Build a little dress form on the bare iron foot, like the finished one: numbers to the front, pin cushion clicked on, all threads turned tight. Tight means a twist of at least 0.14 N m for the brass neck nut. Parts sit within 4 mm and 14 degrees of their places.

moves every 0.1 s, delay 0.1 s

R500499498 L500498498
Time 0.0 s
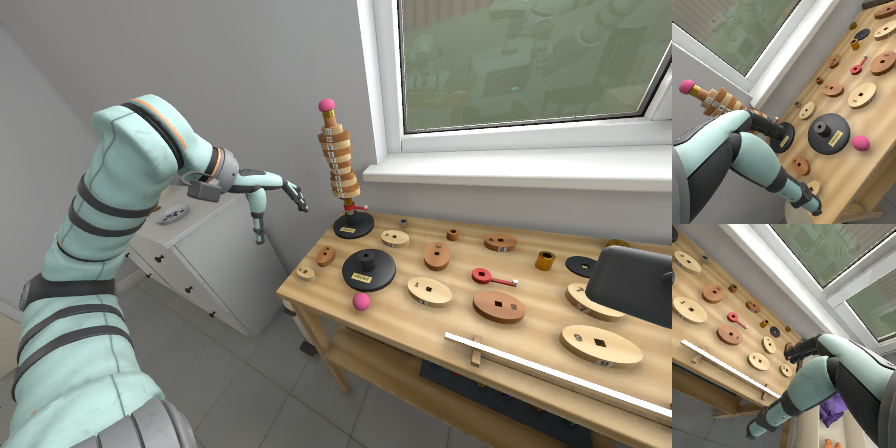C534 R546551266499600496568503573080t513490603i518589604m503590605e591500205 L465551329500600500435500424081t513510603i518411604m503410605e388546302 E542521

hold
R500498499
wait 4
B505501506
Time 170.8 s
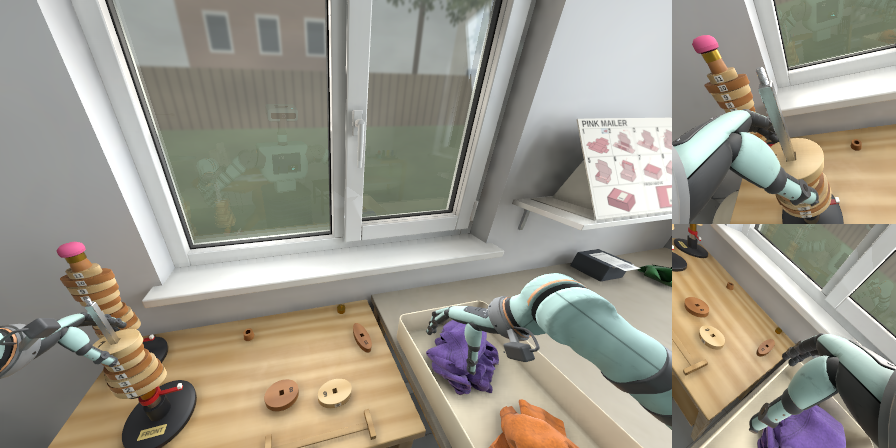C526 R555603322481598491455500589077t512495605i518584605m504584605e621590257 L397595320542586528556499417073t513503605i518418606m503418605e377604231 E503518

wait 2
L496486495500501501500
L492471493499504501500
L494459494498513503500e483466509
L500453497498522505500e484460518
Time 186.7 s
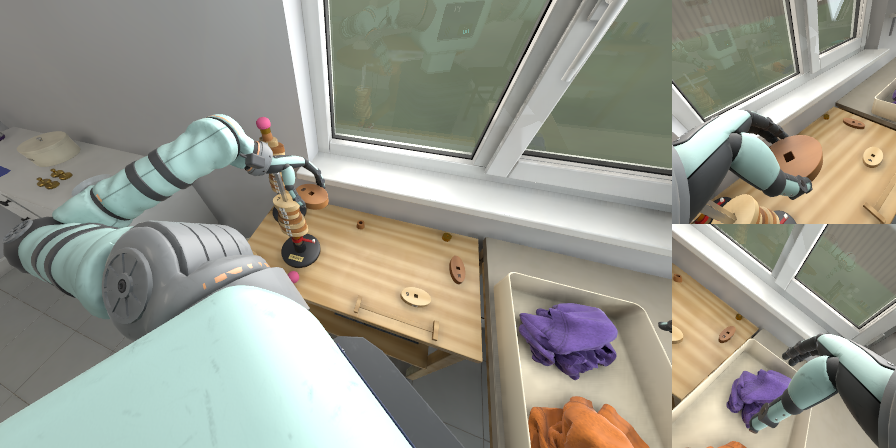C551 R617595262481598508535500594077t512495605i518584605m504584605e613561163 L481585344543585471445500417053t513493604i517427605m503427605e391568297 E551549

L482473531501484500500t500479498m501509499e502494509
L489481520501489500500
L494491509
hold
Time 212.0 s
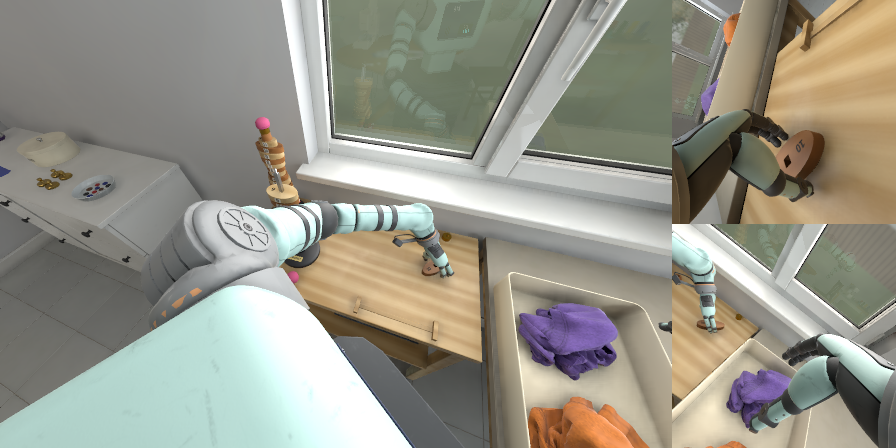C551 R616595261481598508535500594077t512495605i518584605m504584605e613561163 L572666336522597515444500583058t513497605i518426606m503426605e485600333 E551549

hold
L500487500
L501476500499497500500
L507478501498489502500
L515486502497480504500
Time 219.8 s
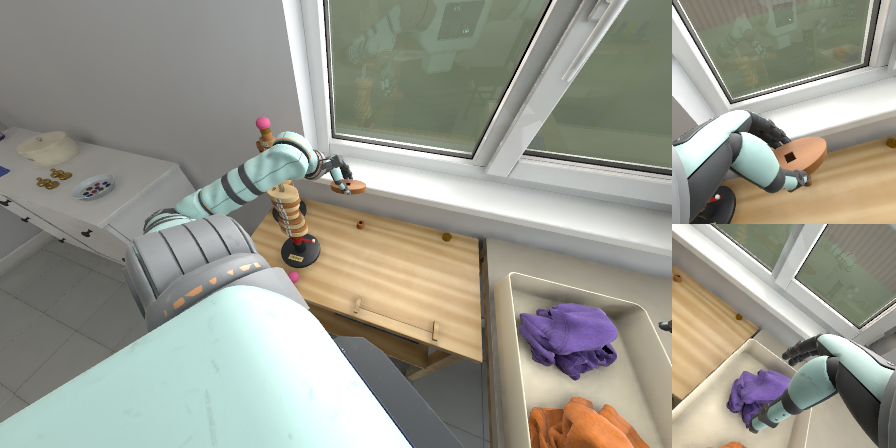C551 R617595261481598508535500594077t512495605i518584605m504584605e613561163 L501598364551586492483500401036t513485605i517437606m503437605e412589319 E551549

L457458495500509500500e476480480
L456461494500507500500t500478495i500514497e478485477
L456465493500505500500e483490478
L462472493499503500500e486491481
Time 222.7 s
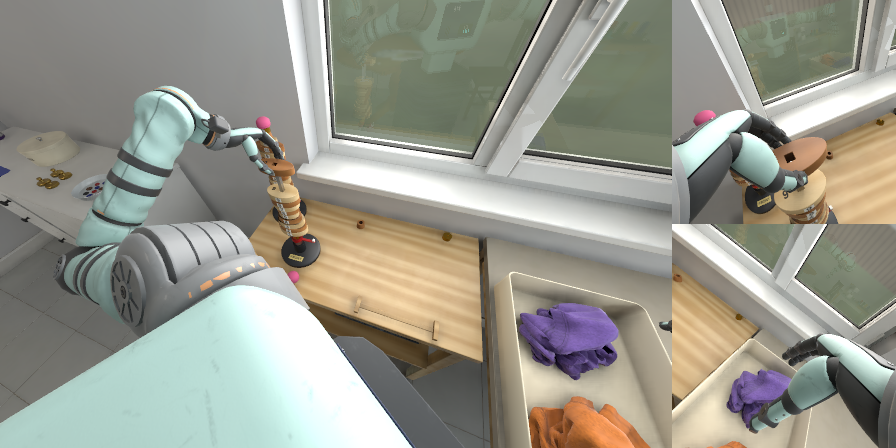C551 R617595261481598508535500594077t512495605i518584605m504584605e613561163 L461579358549586484469500405036t512485605i517437606m503437605e395582294 E551549

L500506499t503478495
hold
hold
hold
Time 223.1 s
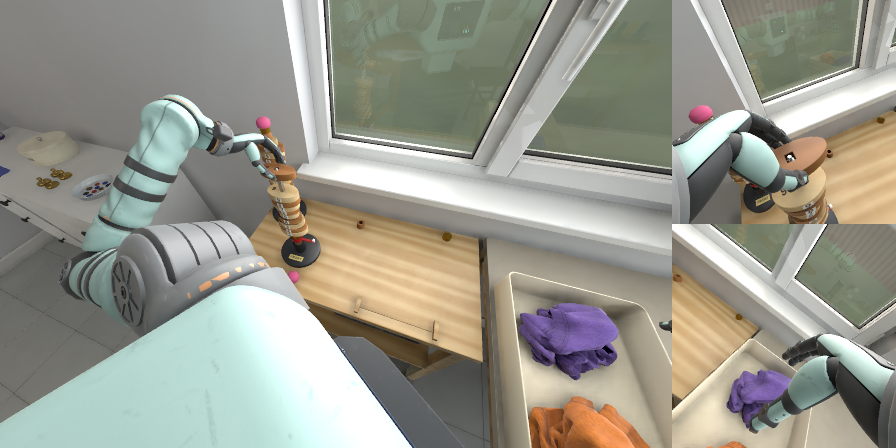C551 R617595261481598508535500594077t512495605i518584605m504584605e613561163 L461581358549586484469500405036t513485605i517437606m503437605e396585293 E551549

hold
L499514499
L499528499
L500527499e512524489
L500520499t501483497i500511498m501506499
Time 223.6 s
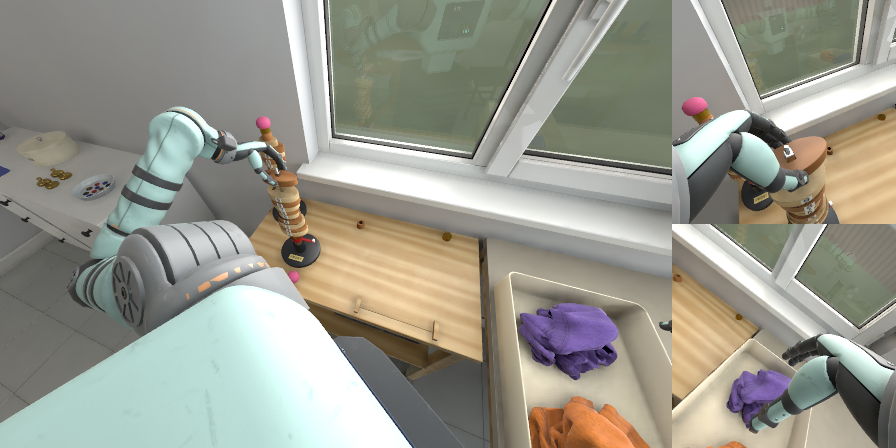C551 R617595261481598508535500594077t512495605i518584605m504584605e613561163 L461588358549586484469500405036t514485605i517437606m503437605e398589290 E551549

L500511499t500494499i500504499m500502499
Lt500501500i500499500m500499500
Lt500501500i500499500
Lt500501500i500498500m500498500
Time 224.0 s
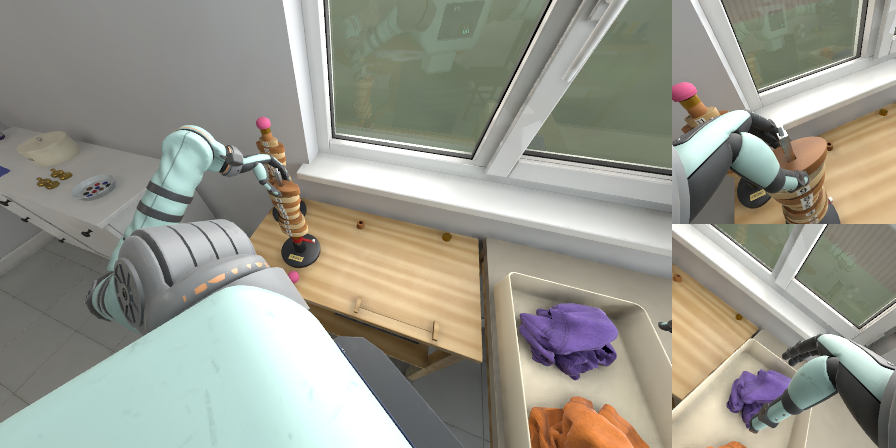C551 R617595262481598508535500594077t512495605i518584605m504584605e613561163 L461594358549586484469500405038t514487605i518436605m503436605e401595288 E551549

Lt500502500i500498500m500497500
Lt500505500i500494500m500494500
Lt500510500i500490500m500490500
Lt499508500m500492500
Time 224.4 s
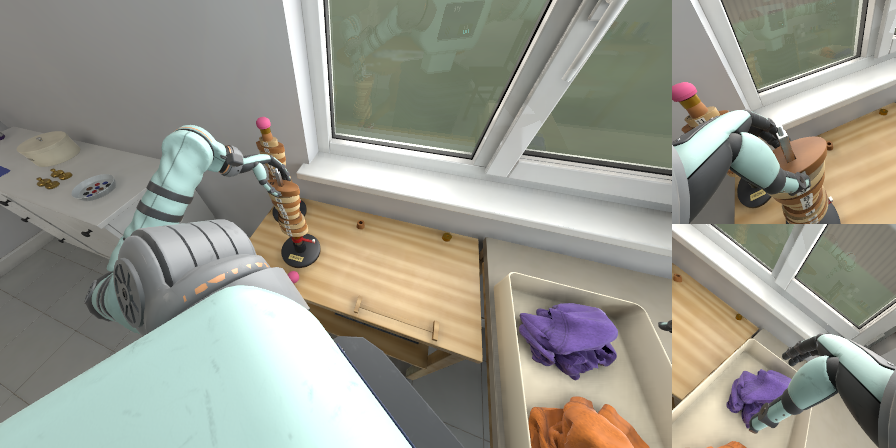C551 R617595261481598508535500594077t512495605i518584605m504584605e613561163 L461594358549586484469500405046t513491605i518432606m503431605e401594288 E551549

Lt499504500
hold
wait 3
L493486501
L486479504t500499500i500502500m501503500
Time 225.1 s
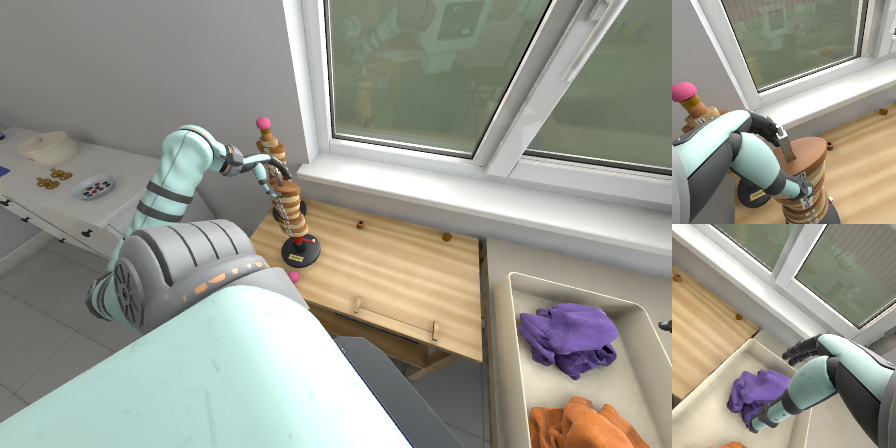C551 R617595261481598508535500594077t512495605i518584605m504584605e613561163 L461594358549586484469500405059t513496605i518425606m503425605e401594288 E551549

L475497507500501500500t500497500i500504500m501505500
L465521510500502500500m500504500e507514490
L464538511500503500500t500497500i500503500e515525489
L468548509500503500500t500500499i500501500e518527490
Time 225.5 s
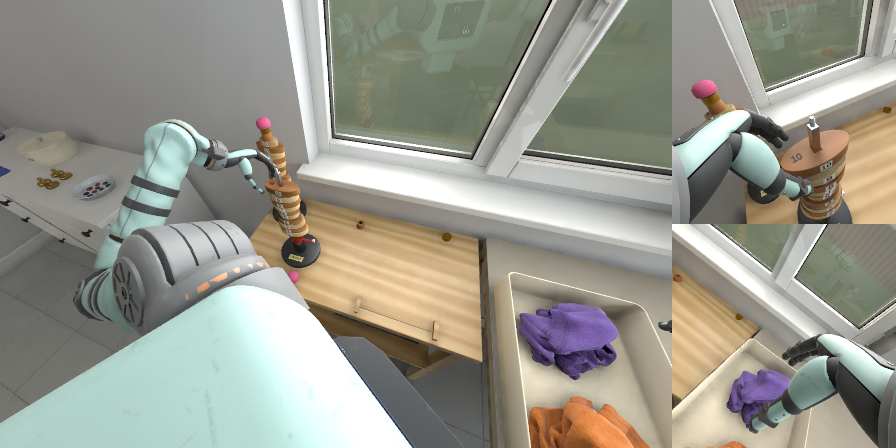C551 R617595262481598508535500594077t512495605i518584605m504584605e613561163 L451594361548586483468500405054t513494605i518428606m504429605e399593287 E551549

L472552507500503500500t500493500i500505500m500503500e518525492
L473552505501504501500t500501500i500499500m500501500e518521495
L473552500501505501500t500499500i500499500e517518496
L474553495500505501500t500501500i500498500m500499500e516516496
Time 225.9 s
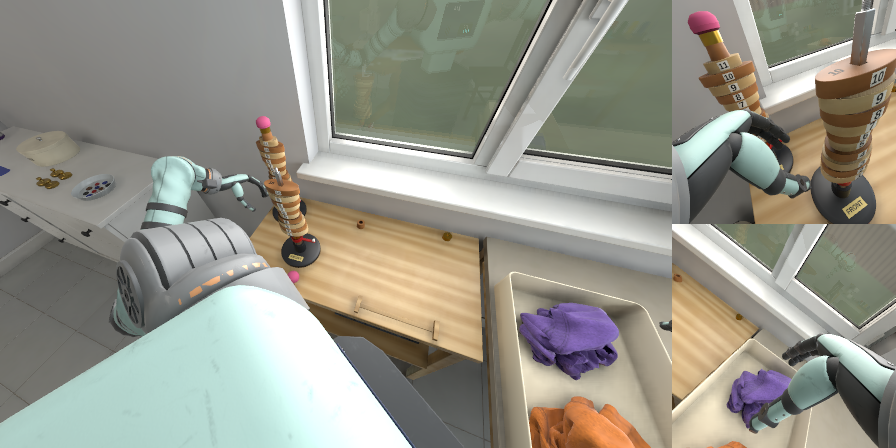C551 R617595261481598508535500594077t512495605i518584605m504584605e613561163 L438616365548585481462500407047t513491605i518431606m503431605e407604284 E551549

L474552490500504501500e514514495
L474551484500504501500e513512493
L476549480500504501500e512510493
L477546479500503501500
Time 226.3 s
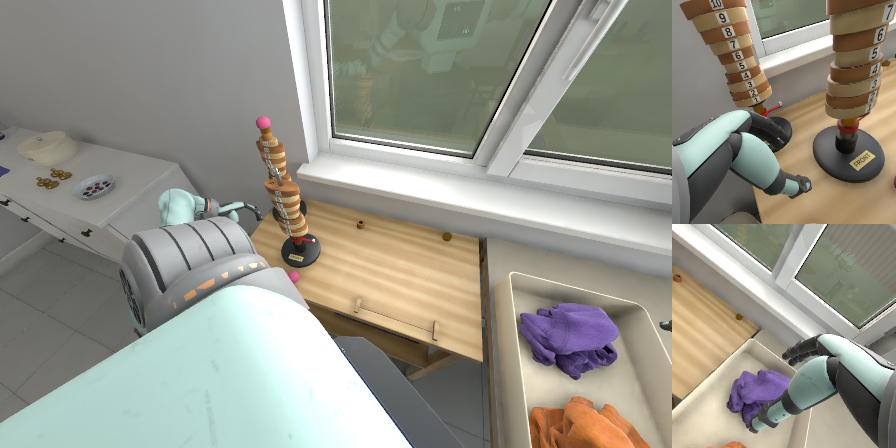C551 R617595261481598508535500594077t512495605i518584605m504584605e613561163 L426640361547585477456500410050t513492605i518429606m503430605e414610282 E551549

L481538482500502501500
L486527486
L493514492
L498503497
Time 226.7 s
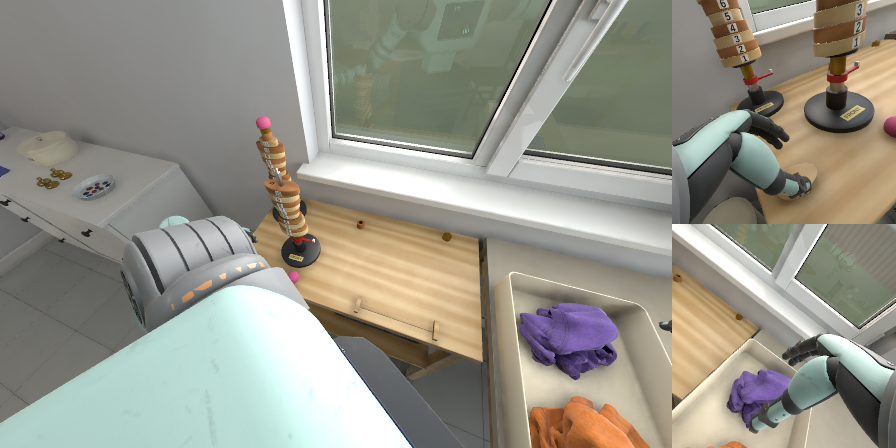C551 R617595261481598508535500594077t512495605i518584605m504584605e614561163 L418658353546585476453500412050t513492605i518429606m503430605e417613280 E551549

hold
hold
hold
hold
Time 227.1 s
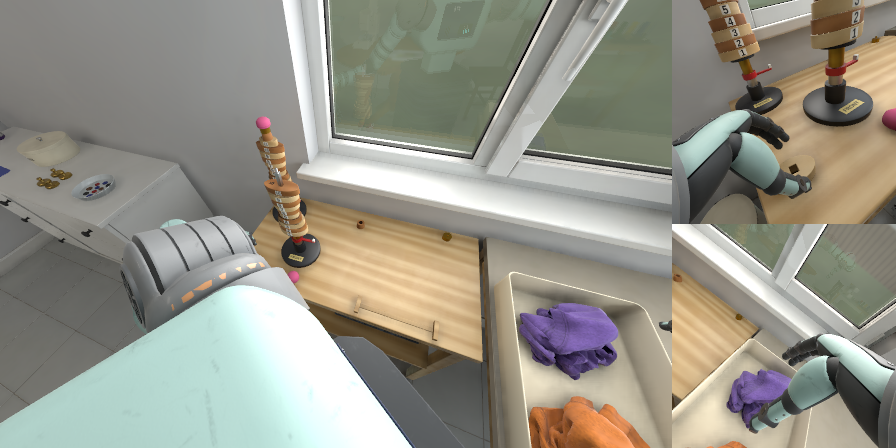C551 R617595261481598508535500594077t512495605i518584605m504584605e613561163 L417659352546586476453500412050t513492605i518429606m503430605e417613280 E551549

L500498500
hold
L500498500
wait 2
L500504499500501500500t500499500i500501500m500501500
L500509499t500496500i500502500m500502500
L500512499500501500500t500498500i500501500
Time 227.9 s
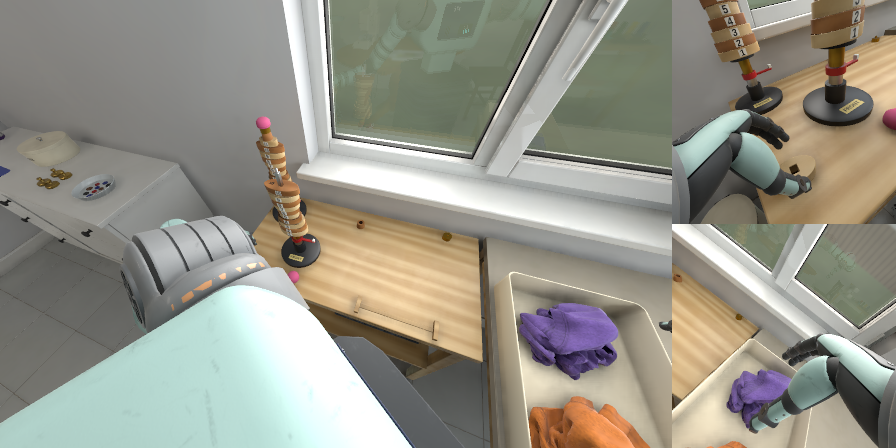C551 R617595261481598508535500594077t512495605i518584605m504584605e613561163 L417660352545586475453500412050t513492605i518429606m503430605e417613281 E551549

L500512499t500498500i500501500
L499509500t500492499i500506499m500504499
L499505500t500496500i500504500m500504500
Lt500499500i500501500m500501500
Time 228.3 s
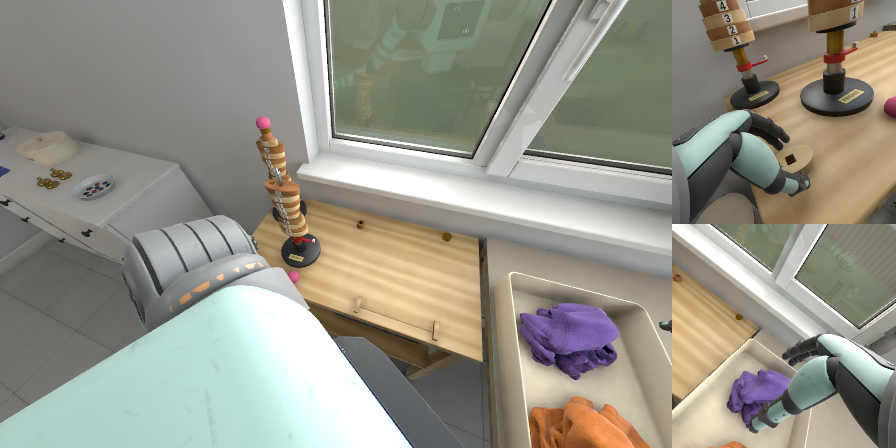C551 R617595261481598508535500594077t512495605i518584605m504584605e613561163 L417665352545586475452500412044t513488605i518432605m503432605e419614283 E551549

Lt500493499i500505500m500504500
Lt500498500i500503500m500503500
L500499499t500496500i500505500m500505500
Lt500497500i500505500m500505500
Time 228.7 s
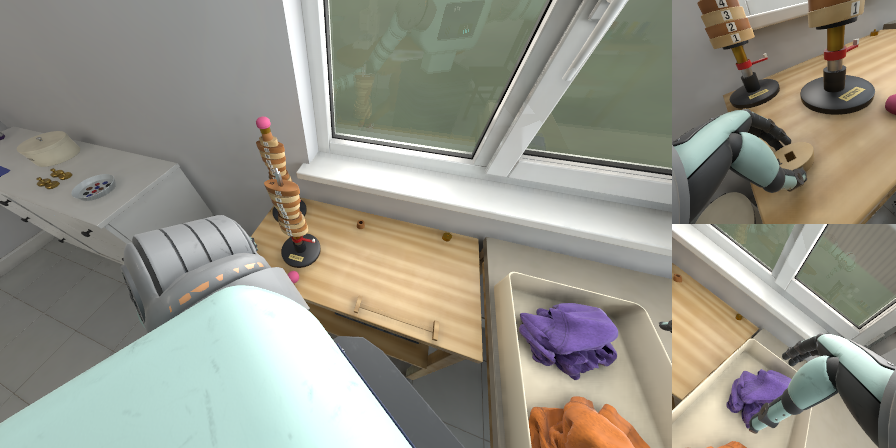C551 R617595261481598508535500594077t512495605i518584605m504584605e613561163 L417666352545586475452500412033t513482604i518437605m503437605e419614283 E551549

Li500505500m500505500
L500499500t500498500i500502500m500501500
Lt501489498i500506499m500502499
Lt501482495i500510497m500505498
Lt501479494i499512497m500506498
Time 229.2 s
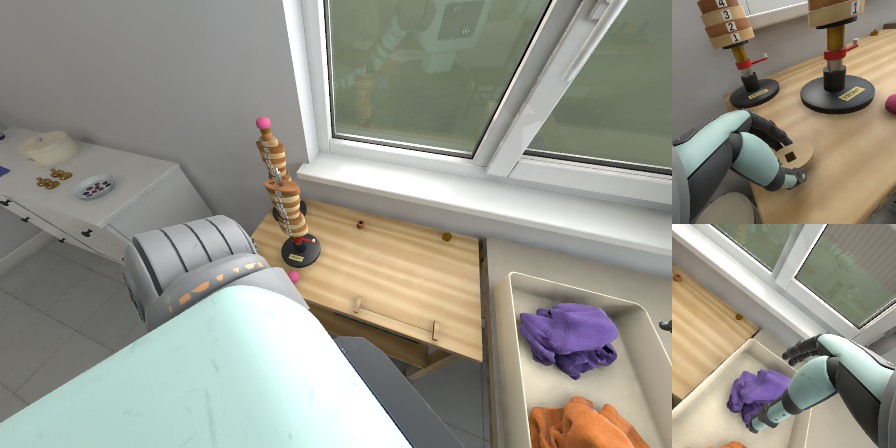C551 R617595261481598508535500594077t512495605i518584605m504584605e613561163 L417666352545586475452500412029t513482604i518440606m503439605e419614283 E551549

Lt501479494i499514496m500508498
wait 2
L500485499
L500470499e494497491
L502458500
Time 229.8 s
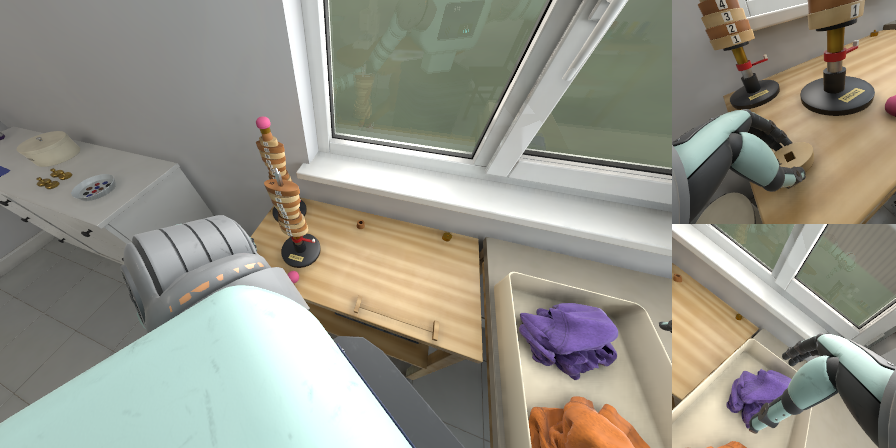C551 R617595261481598507535500594077t512495605i518584605m504584605e613561163 L417664352545586475452500412028t513481604i517440605m503440605e418613282 E551549

L506449502
L510444504500498499500
L514442506500497499500e484486493
L517442508500497499500e485485498
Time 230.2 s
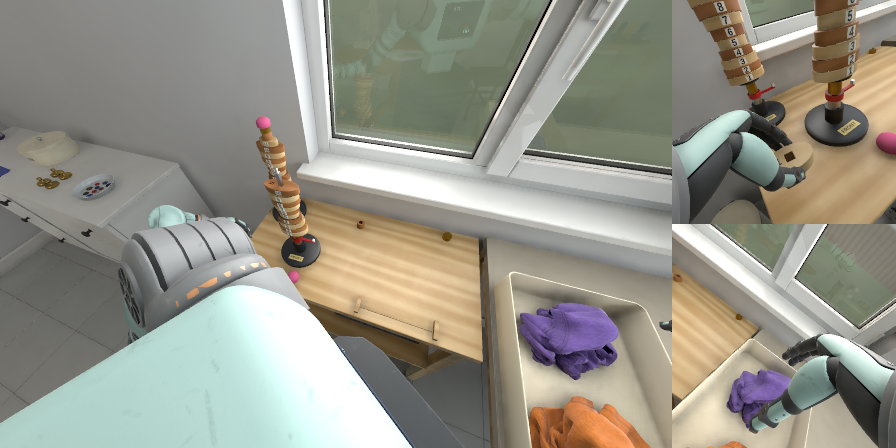C551 R617595261481598508535500594077t512495605i518584605m504584605e613561163 L420643353545586476453500412028t513481604i517440605m503440605e412609277 E551549

L519442509500496499500e483483502
L519442510500496499500e482480505
L518442509500496499500e481478509
L518443509500495499500
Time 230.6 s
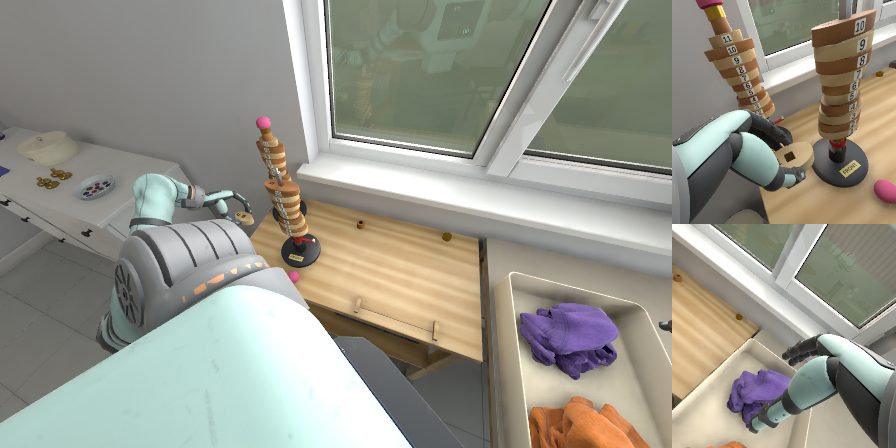C551 R617595261481598507535500594077t512495605i518584605m504584605e613561163 L428618357546586478458500409028t513481604i517440605m503440605e405601278 E551549

L520443508500495499500
L523443507501496499500e484471517
L527446506501496499500e487472519
L532451504500496499500e489472521
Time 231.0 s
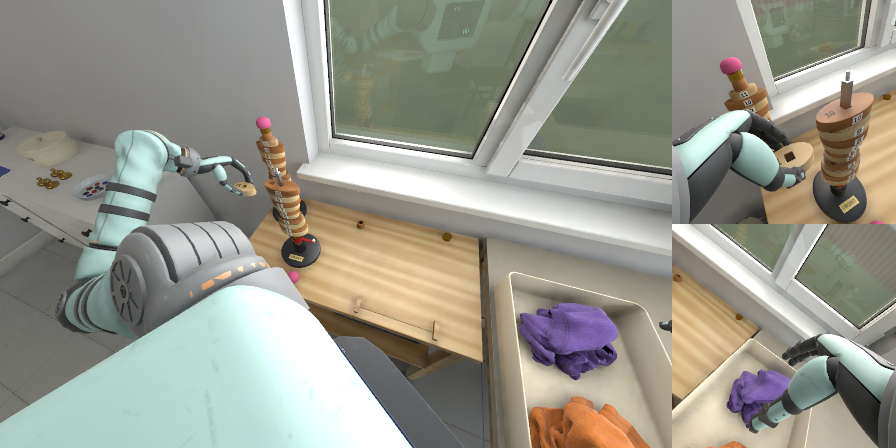C551 R617595261481598508535500594077t512495605i518584605m504584605e614561163 L437594361547586482464500407028t513481604i517440605m503440605e396589284 E551549

L536456502500497499500
L533466500
L526477499
L514488499
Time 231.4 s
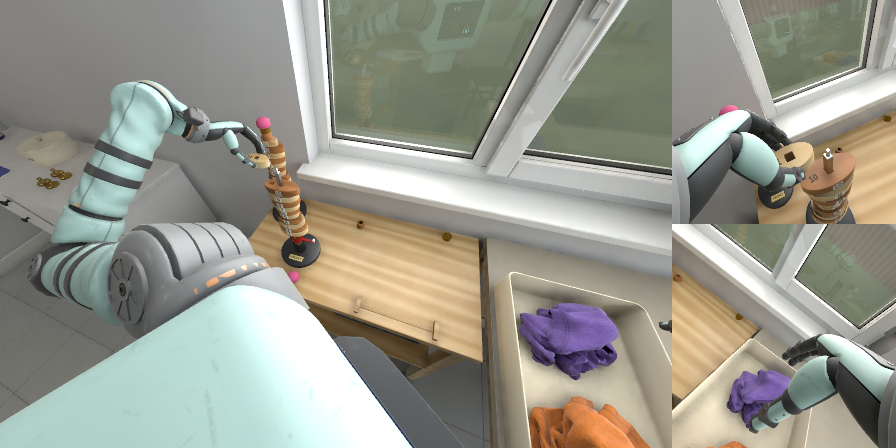C551 R617595261481598507535500594077t512495605i518584605m504584605e613561163 L451575363548586484468500405028t513481604i517440605m503440605e392576293 E551549

L504496499
hold
hold
hold
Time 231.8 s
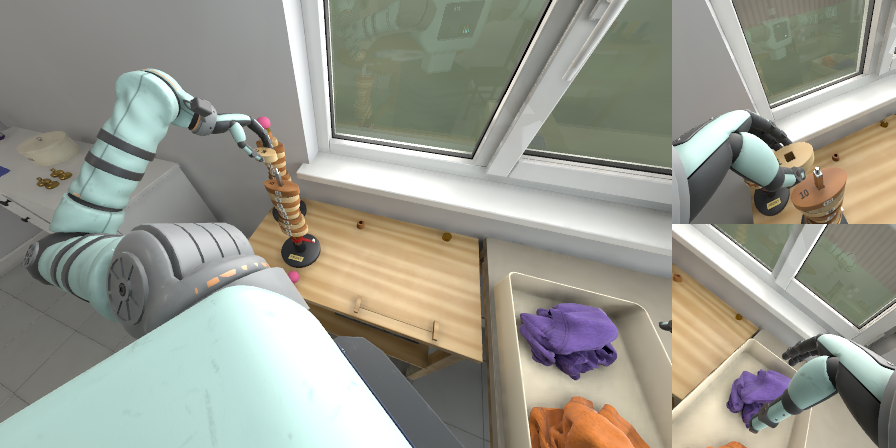C551 R617595261481598508535500594077t512495605i518584605m504584605e613561163 L455573363549586484468500405028t513481604i517440605m503440605e392574295 E551549

hold
L504499495
L509500491
L511500490500500501500
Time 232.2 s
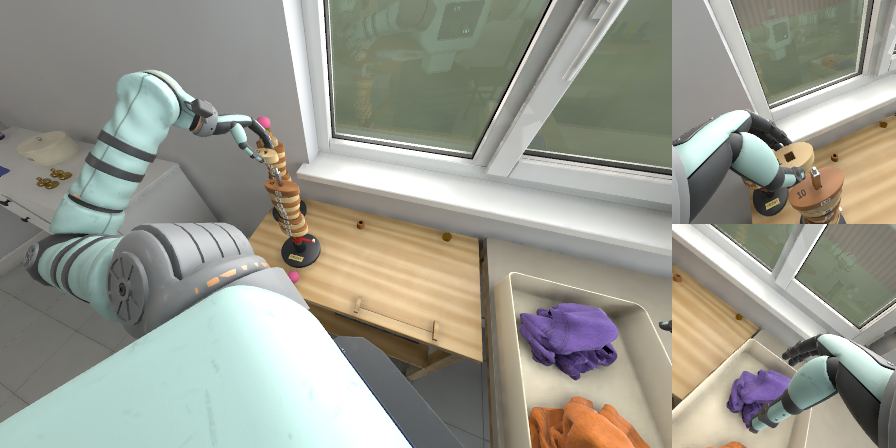C551 R617595261481598507535500594077t512495605i518584605m504584605e613561163 L457573361549586484468500405028t513481604i517440605m503440605e392574295 E551549

L511501490
L508501492
L505501495
L502503497500500500500e502505500
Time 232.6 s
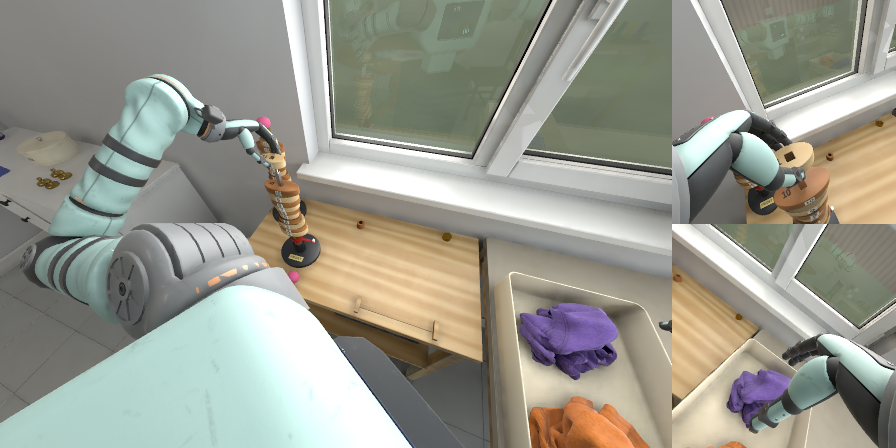C551 R617595261481598508535500594077t512495605i518584605m504584605e613561163 L461574358548586484468500405028t513481604i517440605m503440605e392574294 E551549

L500505499e502507499
L500507500e502507498
L500508499e502507497
L499509499e502509496
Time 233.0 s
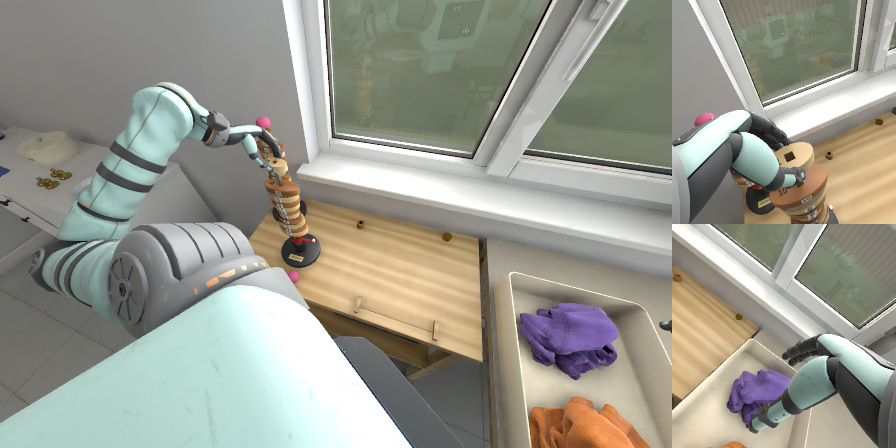C551 R617595261481598508535500594077t512495605i518584605m504584605e613561163 L461578358548586484469500405028t513481604i517440605m503440605e393577293 E551549

L500510499e503509497
L500506499
hold
hold
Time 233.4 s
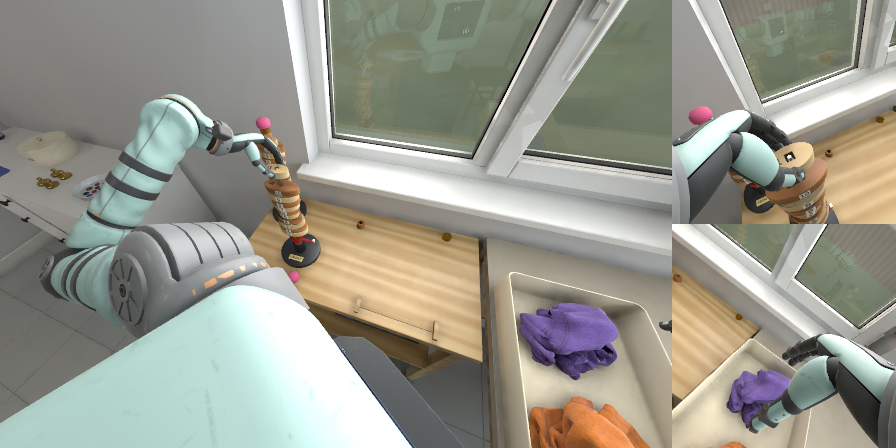C551 R617595261481598508535500594077t512495605i518584605m504584605e613561163 L461581358548586484469500405028t513481604i517440605m503440605e394580292 E551549

hold
L500508499
L500518499
L500517499
L500512499t501485496i500510498m501506498
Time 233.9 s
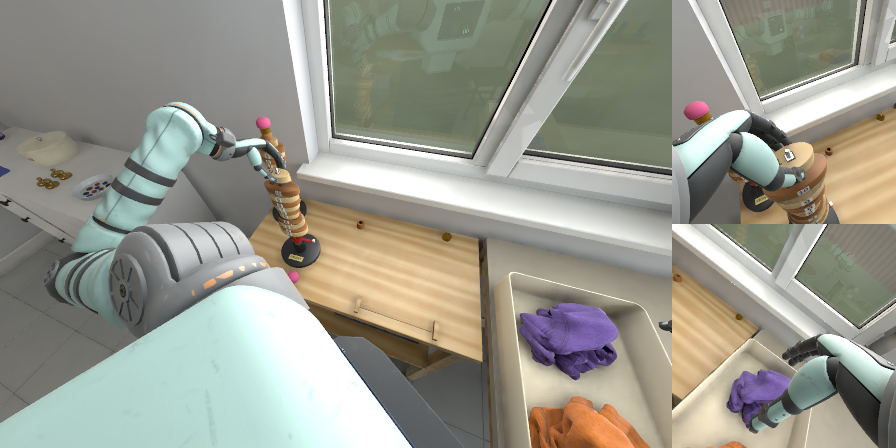C551 R617595261481598508535500594077t512495605i518584605m504584605e613561163 L461586358548586484469500405028t513481604i517440605m503440605e395583290 E551549

L500506499t500495499i500503499m500502499
Lt500501500i500499500m500499500
Lt500501500i500499500m500499500
Lt500501500i500498500m500498500
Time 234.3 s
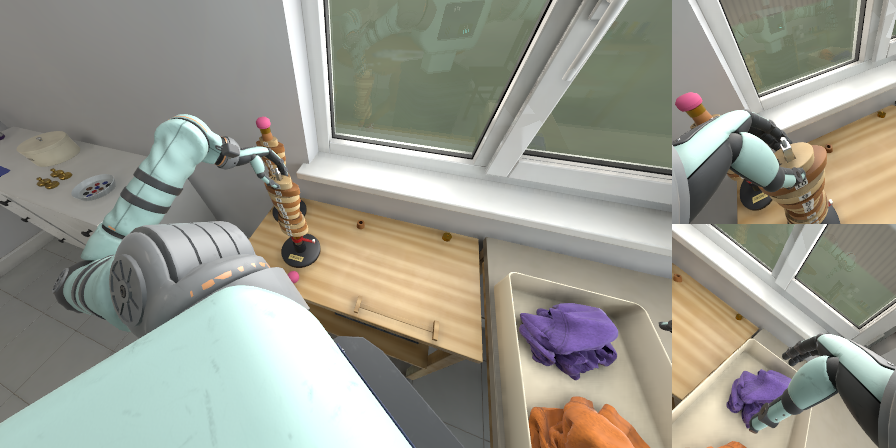C551 R617595261481598508535500594077t512495605i518584605m504584605e613561163 L461589358548586484468500405031t513483604i518439605m503439605e396586289 E551549

Lt500502500i500498500m500497500
Lt500506500i500494500m500494500
Lt500510500i500491500m500491500
Lt500508500
hold
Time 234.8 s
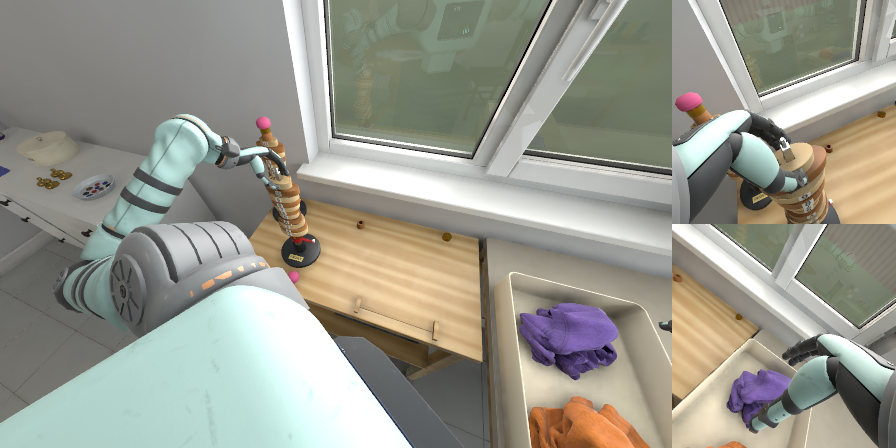C551 R617595261481598508535500594077t512495605i518584605m504584605e613561163 L461589358548586484468500405042t512488604i518433605m503433605e395586289 E551549

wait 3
L499499499
hold
hold
L495488501500500501500e497493504
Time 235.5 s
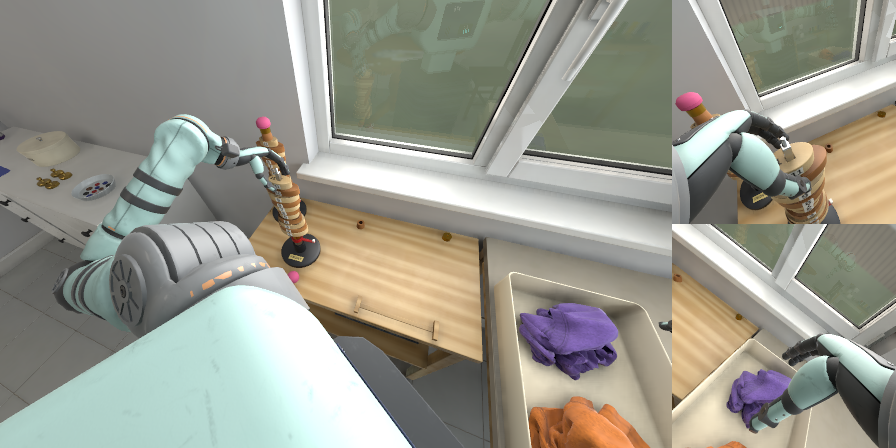C551 R617595261481598508535500594077t512495605i518584605m504584605e613561163 L461589358548586484468500405051t512492604i518429605m503429605e396586289 E551549

L491477502501502502500e494484508
L491472504502509504500e493477515
L493473505504516508500e495475521
L497475506505520510500
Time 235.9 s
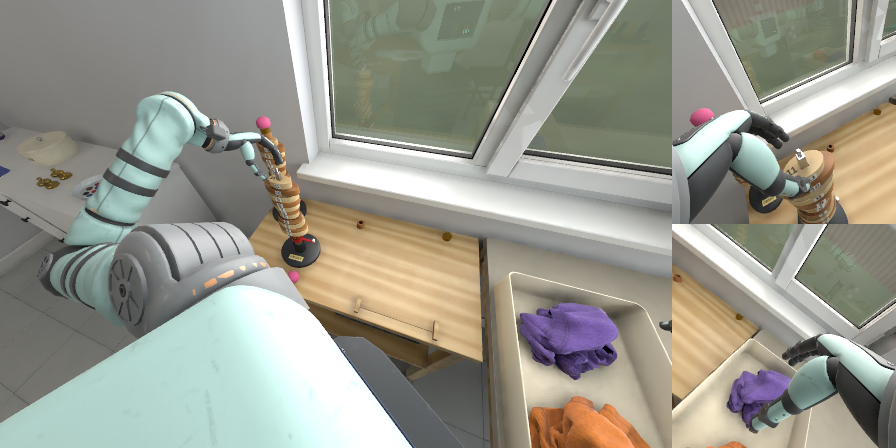C551 R617595261481598508535500594077t512495605i518584605m504584605e613561163 L458580359542589481460500408051t512493604i518429605m503429605e393580293 E551549

L501477505506521510500
L504479501508521509500
L506481496508520509500
L506486491506516507500
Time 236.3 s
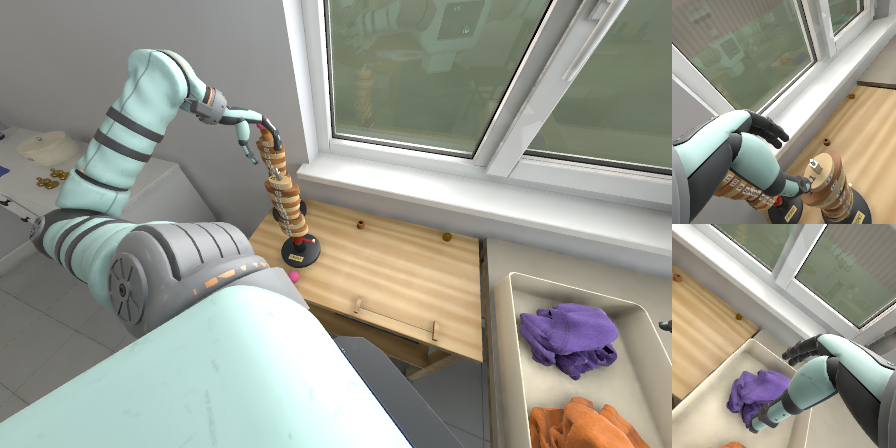C551 R617595261481598507535500594077t512495605i518584605m504584605e613561163 L458572361522596481433500426051t512493604i518429605m503429605e393569303 E551549

L506493489505512504500
L504497492503506502500
hold
L499498499
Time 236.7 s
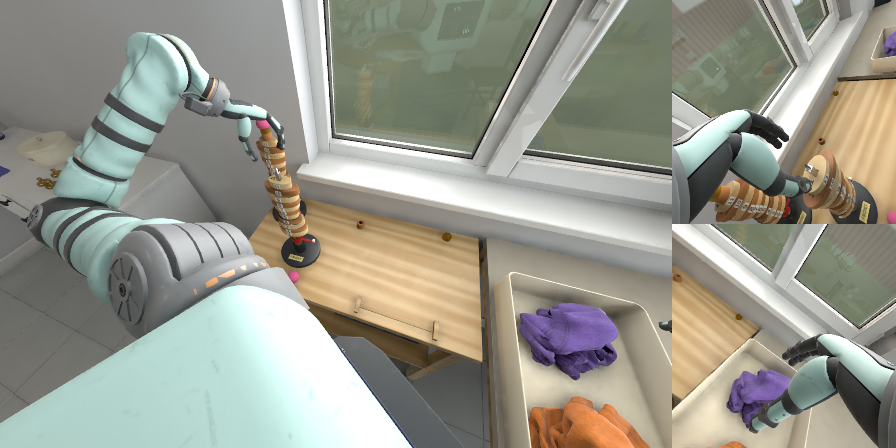C551 R617595261481598508535500594077t512495605i518584605m504584605e613561163 L460569358513598484423500436051t512493604i518429605m503429605e394566306 E551549

hold
hold
B500501505
B500502513
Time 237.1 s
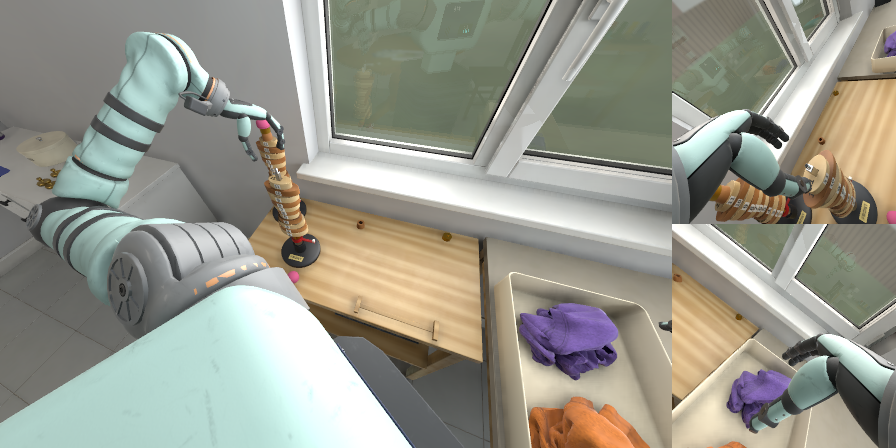C551 R617595261481598507535500594077t512495605i518584605m504584605e613561163 L460569358513598484423500436051t512493604i518429605m503429605e394565306 E551549

B500503522
B500504531
B500506540
B499507548
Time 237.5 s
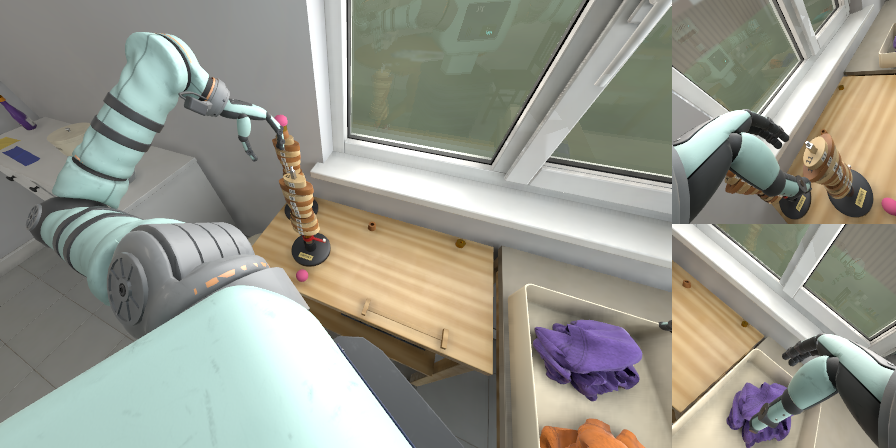C551 R617595262481598508535500594077t512495605i518584605m504584605e612561161 L459569358513598484423500436051t512493604i518429605m503429605e395565307 E551549

B499508555
B500509562
B500510567
B499511572
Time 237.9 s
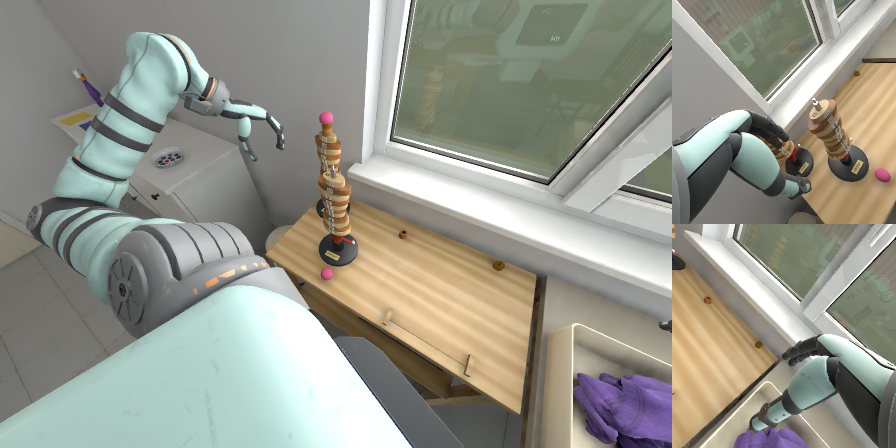C551 R617595262481598508535500594077t512495605i518584605m504584605e612561160 L459569358513598484423500436051t512493604i518429605m503429605e396565308 E551549

B499511576
B499511578
B499512580
B499512580
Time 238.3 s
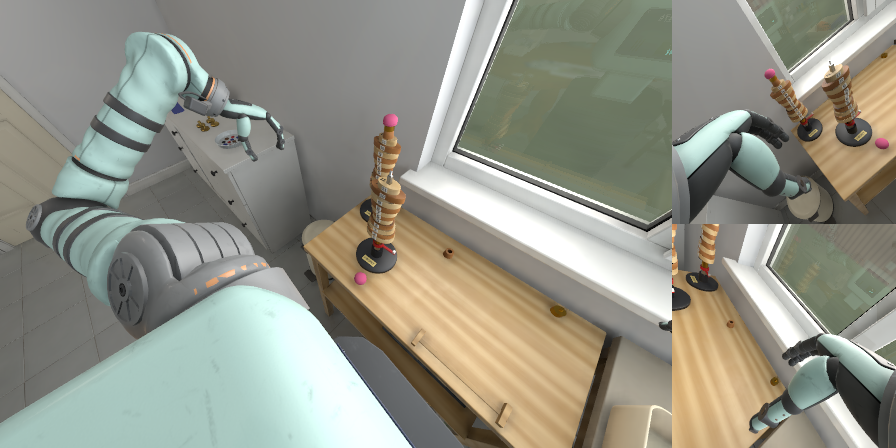C551 R617595261481598507535500594077t512495605i518584605m504584605e612561159 L459569358513598484423500436051t512493604i518429605m503429605e396565308 E551549

B499511579
B499511578
B499511575
B499511571
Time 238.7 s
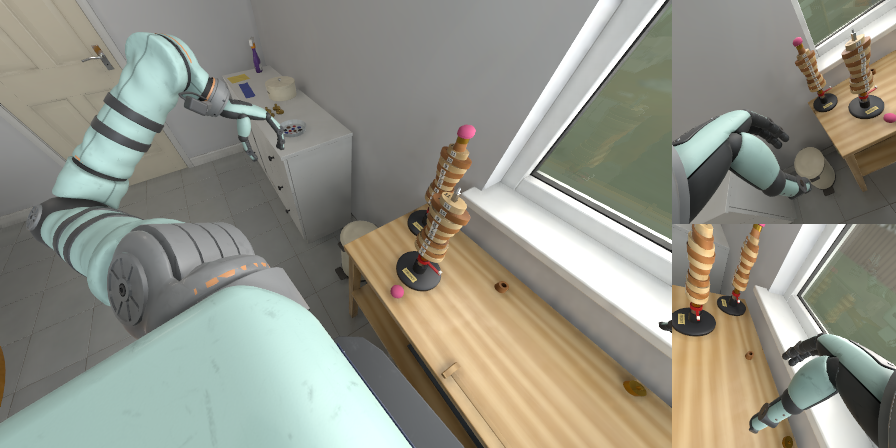C551 R617595261481598507535500594077t512495605i518584605m504584605e612561159 L459569358513598484423500436051t512493604i518429605m503429605e396565308 E551549

B499510566
B499509560
B499508553
B500506546
